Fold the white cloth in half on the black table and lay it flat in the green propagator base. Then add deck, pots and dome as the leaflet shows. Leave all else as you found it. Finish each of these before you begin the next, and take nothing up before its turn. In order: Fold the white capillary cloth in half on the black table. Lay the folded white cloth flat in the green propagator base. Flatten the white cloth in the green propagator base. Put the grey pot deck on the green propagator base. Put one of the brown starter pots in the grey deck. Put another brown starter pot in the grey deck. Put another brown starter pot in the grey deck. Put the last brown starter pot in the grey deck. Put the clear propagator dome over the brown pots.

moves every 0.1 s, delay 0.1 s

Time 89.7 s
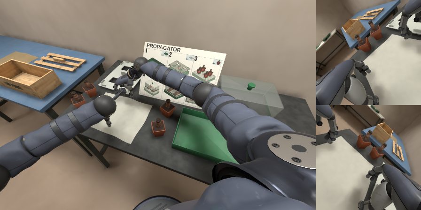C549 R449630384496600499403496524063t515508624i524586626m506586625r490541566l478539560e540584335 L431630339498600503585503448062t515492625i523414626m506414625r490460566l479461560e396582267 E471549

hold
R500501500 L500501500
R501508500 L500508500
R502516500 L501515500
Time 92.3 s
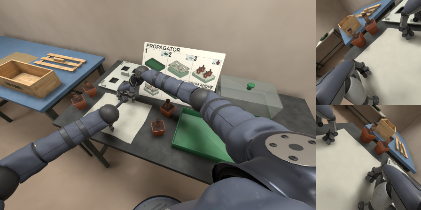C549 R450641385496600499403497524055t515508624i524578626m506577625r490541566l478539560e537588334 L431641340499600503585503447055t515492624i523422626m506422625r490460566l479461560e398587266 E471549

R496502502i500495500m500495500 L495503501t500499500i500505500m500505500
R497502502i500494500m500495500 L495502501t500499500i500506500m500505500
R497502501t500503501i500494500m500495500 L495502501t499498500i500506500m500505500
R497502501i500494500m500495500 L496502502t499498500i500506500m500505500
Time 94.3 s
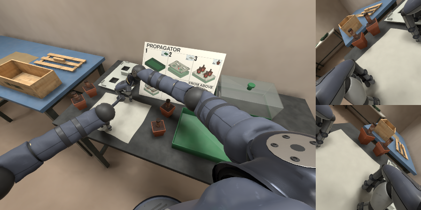C549 R445641387496600499403496524028t516505624i523547625m506548625r490541566l478539560e532587333 L427641341498600503585503447030t516497624i524451625m506451625r490460566l479461560e397585265 E471549

R497502502t500517499m500495498r500500497l501500497 L496502502t500483499i498506498m500506498l501500497
Rt500515499m500495499r500500497 Lt500484499i499505498m500507499r500500497
R497501501t500508500i501504501m500502501r500500502l500500502 L497502501t500490499i501499500m500499501r500500502l500500502
Rt499504500i502506502m500503502r500500503 Lt500488499i501500500m499500500r500500501l500500501
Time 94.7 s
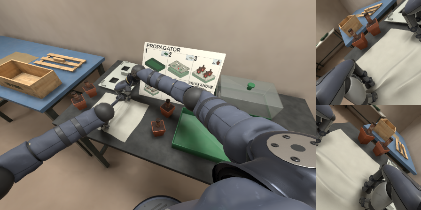C549 R445641387496600499403497524009t516518624i522542623m506543623r490540563l479539557e530587333 L426642342498600503585503447010t515482624i522458623m506457624r490460563l479461557e397585265 E471549

Rt500505500i501504502m500502501 Lt500486498i501500500m499501499r500499498l500499498
R499500500500500500500t500510499i500499500m500498500r500500499l500500499 L500500500500500500500r500500497
Rt500514498i499495498m499496498r500500497l500500497 L500500500t500490499m500503499r500500497
Rt500512498i499495498l501500497 Lt500492499i500499500r500500497l500499498
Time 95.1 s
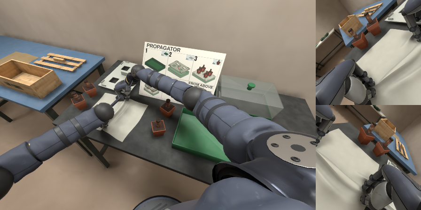C549 R445641387496600499403497524006t515525624i523546624m506544624r490540565l479539558e530587333 L426642342498600503585503448001t516474623i522459622m505456623r490460562l479460556e397585265 E471549

R500500500t500508499r500500497l501501497 Ll500499498
Rr500500497 Lt500491498r500500497l500499498
Rt500507499l500500498 Lr500499497l500499498
Rr500500497l500500498 Ll500499498
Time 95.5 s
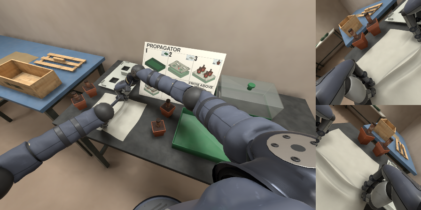C549 R445641387496600499403497524000t515530623i523545624m505544624r490540561l479540555e530587333 L426641342498600503585503447001t516473624i522458622m506457624r490459558l478459553e397585265 E471549

R499501501l500500498 L499501501
R498501501r500501497l500501498 L497502502r499499499l500500499
R497501501l500501498 L496502502
R497502501 L496502501r499499499
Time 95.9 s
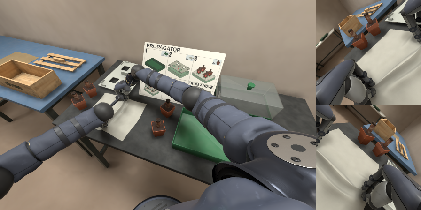C549 R444641387496600499403497524000t515530624i523545624m505544624r490541558l479541552e529587333 L425642342498600503585503447001t516473624i522458622m506457624r490458556l478458551e396585265 E471549

R497501502r499501499l500501499 L496502501r500499499
L496502501
R498501501r500501499
Rr500501499
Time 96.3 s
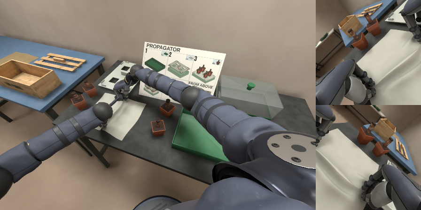C549 R443641388496600499403497524000t516530624i523545624m505544624r490542557l478542551e528586333 L425642342499600503585503447001t516473624i522458622m506457624r490457556l478458551e396585265 E471549

hold
Rr500501499
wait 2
L498501500
R499499500 L498499500
R500494500 L498494500
R500488500 L499489500
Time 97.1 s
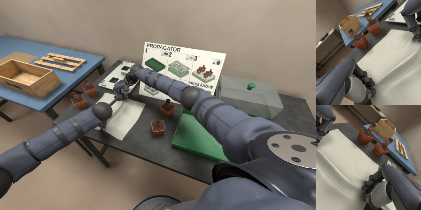C549 R443641387496600499403497524000t515530624i523545624m505544624r490543556l478542551e528586333 L424641342498600503585503447000t516473624i522458622m506457624r490457556l478458551e396585264 E471549

R500484500 L500484500
R500481500 L500481500
R499478501 L499478500
R498475501 L498475501
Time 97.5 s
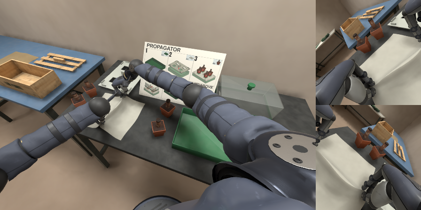C549 R443633388496600499403496524000t515530624i523545624m505544624r490543556l478542551e530584334 L424634342498600503585503448000t516473624i522458622m506457624r490457556l478458551e395583265 E471549

R498477501 L498477501e496487503
R499483501 L499483500e497489503
R499490501 L499490500
hold
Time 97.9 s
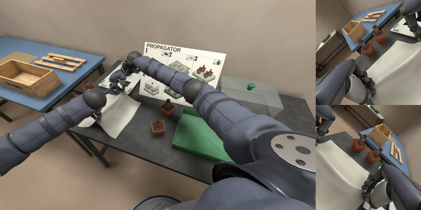C549 R442624388496600499403496524000t515530624i523545624m505544624r490543556l478542551e530580336 L423625343498600503585503447000t516473624i522458622m506457624r490457556l478458551e393578266 E471549

L500500501
hold
hold
hold
hold
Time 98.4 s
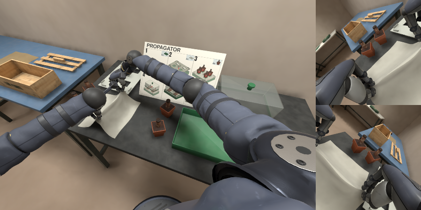C549 R442624388496600499403497524000t515530624i523545624m505544624r490543556l478542551e530580336 L423625343498600503585503447000t516473624i522458622m506457624r490457556l478458551e393578266 E471549

R501488497 L501488497
R501474496 L500474495
R495462498 L494462496
R487458500 L487458499e490478500
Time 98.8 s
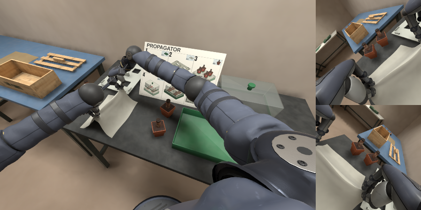C549 R442617387496600499403497524000t515530624i523545624m505544624r490543556l478542551e531578337 L423617342498600503585503447000t516473624i522458622m506457624r490457556l478458551e392576266 E471549

R483467503 L483468503e491480499
R487483504 L486484504
R503502499 L503502499
R521516492 L522515492
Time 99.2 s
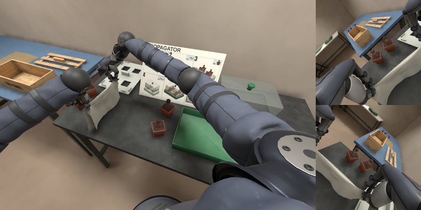C549 R437605388496600499403497524000t515530624i523545624m505544624r490543556l478542551e525570338 L418606343499600503585503448000t516473624i522458622m506457624r490457556l478458551e389568266 E471549

R532520488e540518501 L532520488500500501500
R534519487 L534519486
R532521487 L531520486
R529523487 L529523487e512508506
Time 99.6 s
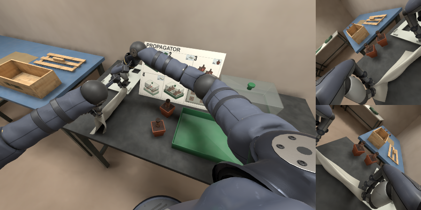C549 R450614383496600500403496524000t515530624i523545624m505544624r490543556l478542551e539577338 L431614337498600503585504447000t516473624i522458623m506457624r490457556l478458551e393574267 E471549

R527526488 L527526489e511502507
R526528490 L526528490e513508506
R525530490 L525530490e514516503
R523530490 L523530490e515518502
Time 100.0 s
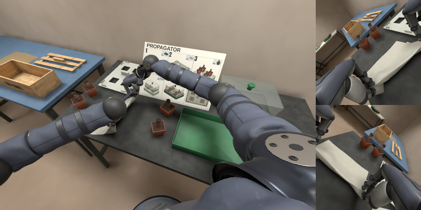C549 R462626378496600500403496524000t515530624i523545624m505544624r490543556l478542551e554584334 L443626332498600503585504447000t516473624i522458623m506457624r490457556l478458551e399578270 E471549

R522528490 L522529490e515517501
R521526491 L520526491
R515518494t500506499i499501500m501502500r500499502l500499501 L515518493t500492499i501496502m500497500r500501502l501501501
R509509496t500505500i501509502m501510501r500498507l501498505 L509509496t499493500i502489503m501490501r500502506l501501503
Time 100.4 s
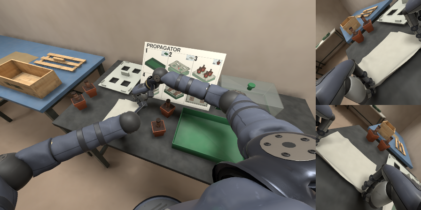C549 R472638374496600499403497524000t515530624i523545624m505544624r490543556l478542551e564588330 L452638328498600503585504448000t516473624i522458623m506457624r490457556l478458551e406585271 E471549

R505504498t500499501i501516501m501518501r500498506 L505504498t499498501i502481503m501480502r500503507l501503506
R504503498t499502501i501513501m500514501l501498507 L504502498t499495500i501486502m501487501r500501507l501502507
R504501498t499493501i500515500m500514501r500500502l500499504 L504501498t500505500i500483499m500485500
R505500498t500498500i500505500m500504500r500500502 L505500498t500499500i500494499m500498500r500499503l500500502
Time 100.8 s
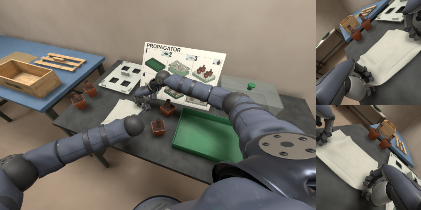C549 R474640373496600499403497524013t515532624i524560625m506561625r490541562l479539558e567589328 L455640327498600503585503448012t515468624i524442626m507440625r490460564l479461558e408588271 E471549

R506500497t500494500i499507500m500506500r500500502l500500501 L507500497t500507500i500491500m500493500r500500502l500500501
R507500497t500498500i500502500m500502500r500500502 L507500497t500504500i500497500m500497500
R506499497t500496500i500504500m500504500r500500502 L506499497t500505500i500495500m500495500
R505498497t500497500i500503500m500503500 L505498498t500503500
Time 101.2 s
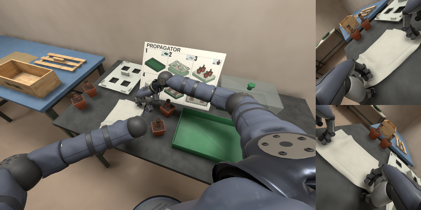C549 R477640372496600499403497524025t515527625i524567625m506567625r490541565l479539559e570589327 L457640326498600503585504447025t515473624i524433625m507433625r490460566l479461560e410588271 E471549

R504494499t500497500m500503500 L503494499t500503500i500497500m500498500
R501489500t500497500i500503500m500503500 L501489499t500503500i500497500m500497500
R497483501 L498484501m500498500
R495482501 L495482502i500499500e494489503
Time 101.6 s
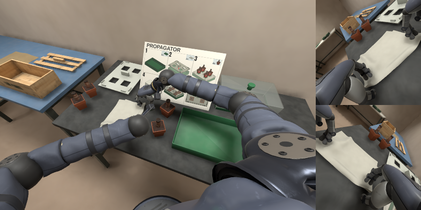C549 R478635371496600499403496524033t515523624i524571625m506571625r490541566l479539559e571587328 L458636326498600503585504447033t515477624i524429625m507429625r490460566l479461560e410587272 E471549

R496488501 L496488501
hold
hold
R492502502500499500500
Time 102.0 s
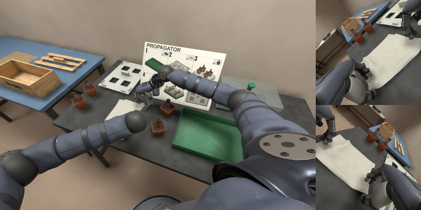C549 R477632372496600499403497524034t515523624i524571625m506571625r490541566l479539559e571586329 L457633326498600503585503447033t515477624i524429625m507429625r490460566l479461560e409585273 E471549

R483504504500498499500
R477505506500497499500
R475505507500497499500
R479507506
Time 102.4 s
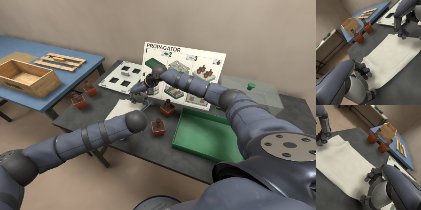C549 R469634374497600499402498520034t515523624i524571625m506571625r490541566l479539559e564587330 L457633326498600503585504448033t515477624i524429625m507429625r490460566l479461560e409585273 E471549

R484508504500499500500
R491510502500499500500
R496510501
R498510501
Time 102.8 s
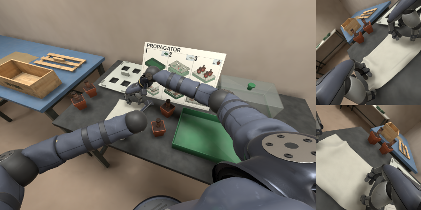C549 R463638375498600498402498519034t515523624i524571625m506571625r490541566l479539559e555589332 L457633326498600503585504448033t515477624i524429625m507429625r490460566l479461560e409585273 E471549

R499510500
R504506499500502500500
R508502497500504500500
R510501496500504500500
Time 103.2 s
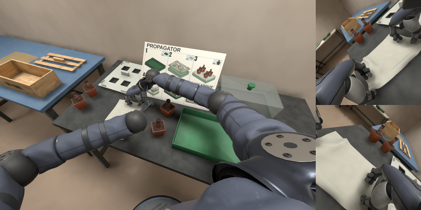C549 R464641375498600498402498521033t515524624i524571625m506571625r490541566l479539559e555590331 L457633326498600503585503447033t515477624i524429625m507429625r490460566l479461560e409585273 E471549

R511501496500504500500t501498500
R511501497500505500500t501497500
R510500497500505500500
R508494498t500496501
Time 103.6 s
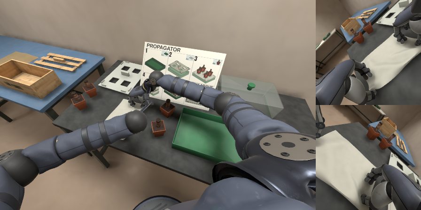C549 R468641374498600499404498527032t515524624i524571625m506571625r490541566l479539559e560591330 L457633326498600503585503447033t515477624i524429625m507429625r490460566l479461560e409585273 E471549

R506488498e508493502
R509484498500498501500t500499500e511491502
R513484497500497501500t500501500e515491500
R515487496500497501500
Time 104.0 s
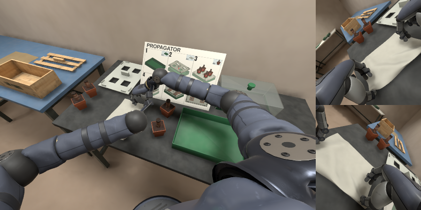C549 R472636373497600499404498527035t515521625i524571625m506571625r490541566l479539559e565588330 L457633326498600503585503447033t515477624i524429625m507429625r490460566l479461560e409585273 E471549

R514490496500497501500t500501500
R508494498
R502498500500499500500
hold
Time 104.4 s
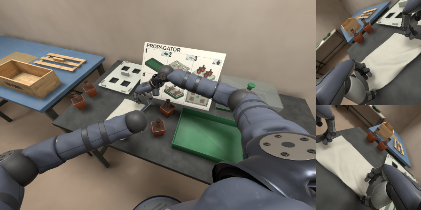C549 R477632372496600499403496524035t515522625i524571625m506571625r490541566l479539559e571586329 L457633326498600503585504447033t515477624i524429625m507429625r490460566l479461560e409585273 E471549

hold
R500507499500500502500 L500507500501500502500
R501514498501501504500 L501514500502500504500
R501515498501501503500 L501515500
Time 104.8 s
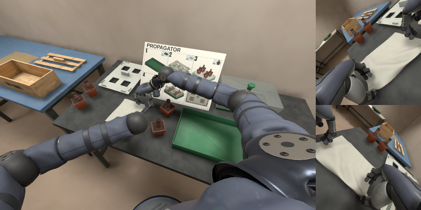C549 R477635371494600499403495524035t515522624i524571625m506571625r490541566l479539559e571587328 L457635326496600504585506448033t515477624i524429625m507429625r490460566l479461560e410585273 E471549

R500513499 L500514500501501501500
R500513499 L500514499
R499512499t500505500i500496500m500496500 L499512499t500496500i500504500m500504500
R499507500i500495500m500495500 L499506500t500495500m500505500
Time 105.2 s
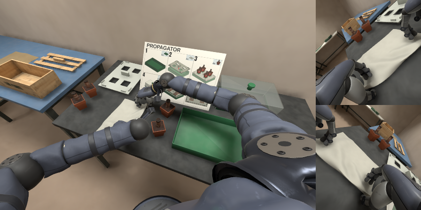C549 R477641371492600500403493524034t515522624i524571625m506571625r490541566l479539559e572589326 L457641326494600506584508447033t515477624i524429625m507429625r490460566l479461560e411588272 E471549

R499504501500500501500t500505500i500495500 L498504500i500504500m500505500
R497504502t500506500i500495500m500495500 L497504502500499501500t500495500i500505500m500505500
R497504502i500495500m500495500 L496504502t500495500m500505500
R497504502t500508499i500495500m500495500 L495504502t501494500i500505500m500505500
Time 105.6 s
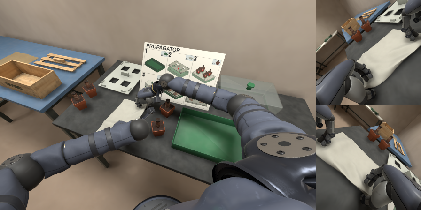C548 R476641372492600500403492524028t515522625i524565625m506565625r490541566l479539559e571590327 L457641327494600506585508447026t514476625i524435625m507435625r490460566l479461560e410589272 E471549

R496504502500500501500t499510499i500495500m500495500 L494504502500500501500t501493499i500505500m500505500
Rt499510499i500495500m500495500 L494504502501500502500t501491499i500505500m500505500
R496503501501500502500i500495500m500495500 L494504502t501490499i500505500m500505500
R496503502t500509499i500495500m500495500 L494504502i500505500m500505500
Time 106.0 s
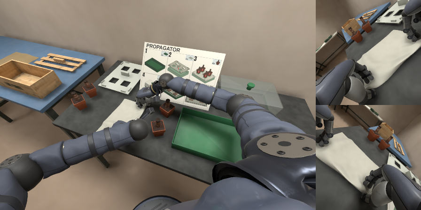C548 R475641372491600500403491524016t515527625i524559626m506559625r490541566l479539559e570590327 L456641327494600507584509447020t515476625i524440625m507442625r490460566l479461560e410589272 E471549

R497503502500500501500t500508499i500494500m500495500 L494504502500499502500t500491499i500505500m500505500
R497503502500500501500t500508499i500494500m500495500 L494504502t500490499i500505500m500505500
R497502501500500502500t500507500i500494500m500495500 L495504502501500503500t500490499i500505500m500506500
R497502501i499494499m500495500 L494504502t500490499i500506500m500506500
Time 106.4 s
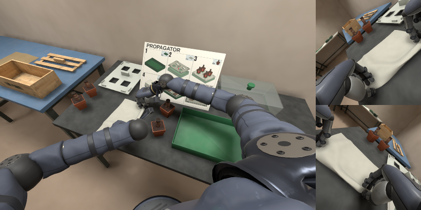C549 R474641372489599501404489524004t515533625i524553626m506553626r490541566l479539559e570591327 L455641327493599507584510447009t515471625i524446626m507448626r490460566l479461560e410589272 E471549

R497502502500500501500t500508499i499495498m500494499 Lt500489499i500506499
R497503502500500501500t500510499 L494504502500499502500t500490499
R497503502501500502500m500497499 L494504502501499503500t500489498
R497503502t500511497i499497499m499497498 L494504502t500488498
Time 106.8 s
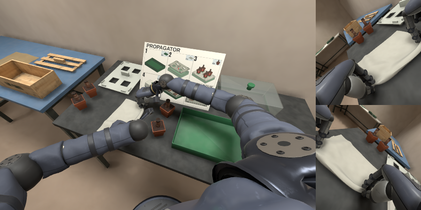C548 R473641373487599501404487524000t515534627i524549625m507549626r490541566l479539559e570591327 L455641328491599509584513447000t515467626i525452625m507452626r490460566l479461560e410588272 E471549

R497503502500500501500t501516494i498494498m499495497r500500498l500501498 Lt500487498
R497503502500500501500t501518494i498493498m499494497r500500497l501500497 L495504502t500489497i498503499m499504498r500500499
Rl501501497 Lt501484495i498505498m499506497r500500497l500499498
R498503501r500500497l501501497 Lt501481494i497506497m499507496l501500497
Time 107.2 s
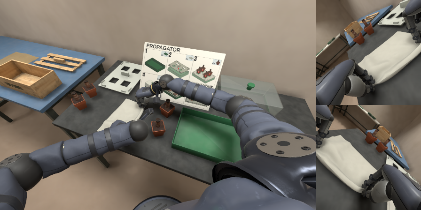C549 R473641373485599502404485524000t515534626i524549625m506548625r490541563l479539557e570591326 L454641328490599509584514447000t515466626i524452625m507451626r490460566l479461560e410588272 E471549

Rr500500497 Lr500500497l501500497
Rl500500498 Lr500500497l501500497
Rr500500497l500500498 Lr500500497
Rl500500498 Lr500500497l500500498
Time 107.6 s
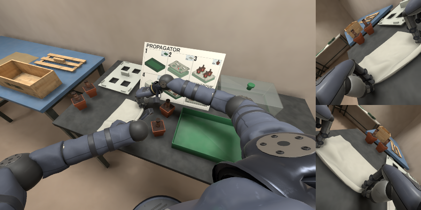C549 R473641373485599502404485524000t515534626i525548625m506548625r490541560l479540554e570592326 L454641328490599509584514448000t515465626i523451625m507452626r490460562l479461556e410588272 E471549

Rr500501497l500501498 Lr500500497l500500498
R498502501l500501498 L496503501500500501500l500500498
R498500501r499501498 L496501501r500499497l500499498e498496502
R497495501499500496500r499501499l500501499 L496495501498500497500l500499498
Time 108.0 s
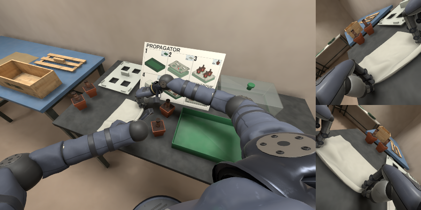C549 R473640373485599502404485524000t515534626i525548625m506548625r491541557l479541552e570591326 L454641328489599510584514447000t515465626i524451625m507452626r490460559l479460553e410588272 E471549

R497488502498500492500 L496488502495500493500
R495480502498500492500r500502499 L494480502496500494500r499499499l500499499
R494475502499500495500 L493475502498500496500
R493475503 L492475503r500498499l500499499e492486502
